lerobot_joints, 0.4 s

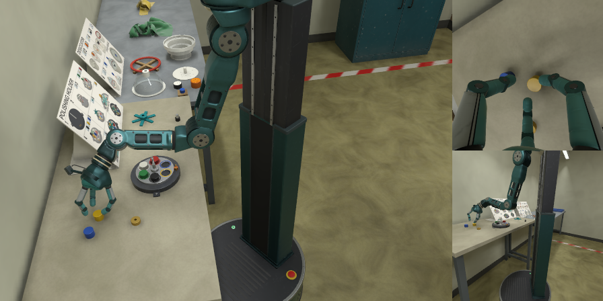R joints 35 12 88 47 -57 124, 531 -188 56, 37 5 -93, -91 -16 -37, 47, tips 0 -32 153, 27 16 152, -28 16 152. Torso joints 779. Base. Camera 761 757 1018, -50 -57 -65, -73 68 -4
{"j1.pos": 34.8, "j2.pos": 11.7, "j3.pos": 87.7, "j4.pos": 47.0, "j5.pos": -56.7, "j6.pos": 124.0, "grip.pos": 32, "thumb_x.pos": 0.0, "thumb_y.pos": -32.2, "thumb_z.pos": 152.6, "index_x.pos": 27.2, "index_y.pos": 15.7, "index_z.pos": 152.3, "middle_x.pos": -28.1, "middle_y.pos": 16.2, "middle_z.pos": 152.2, "t1.pos": 779.3, "forward.pos": 0.0, "left.pos": 0.0, "turn_left.pos": 0.0}

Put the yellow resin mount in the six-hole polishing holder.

{"j1.pos": 34.2, "j2.pos": 12.2, "j3.pos": 86.6, "j4.pos": 47.0, "j5.pos": -55.1, "j6.pos": 125.1, "grip.pos": 32, "thumb_x.pos": 0.0, "thumb_y.pos": -32.7, "thumb_z.pos": 152.4, "index_x.pos": 26.8, "index_y.pos": 15.6, "index_z.pos": 152.0, "middle_x.pos": -27.9, "middle_y.pos": 15.9, "middle_z.pos": 152.1, "t1.pos": 779.3, "forward.pos": 0.0, "left.pos": 0.0, "turn_left.pos": 0.0}
